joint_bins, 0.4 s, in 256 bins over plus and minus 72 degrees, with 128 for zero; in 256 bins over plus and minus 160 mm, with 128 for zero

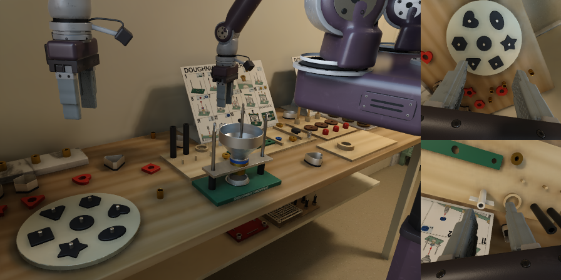R joints -15 56 12 78 0 35 0, 515 -64 184, -2 0 -100, -26 96 0, 39. L joints 40 35 17 85 0 42 0, 406 480 296, 1 1 -100, -64 77 0, 61. Torso joints 875. Base. Camera -170 740 480, 63 -68 -38, -72 -69 3

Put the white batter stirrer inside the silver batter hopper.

132 141 126 115 128 130 129 114 128 128 128 128 128 128 128 165 128 128 128 128
